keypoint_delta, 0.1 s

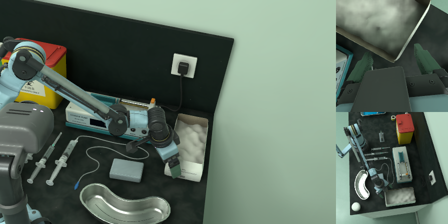R 96 766 717, 26 94 22, 48 8 -88, 94. Camera 1676, 8 62 78, 99 -12 0

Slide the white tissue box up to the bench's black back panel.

R508509510500500500501500500
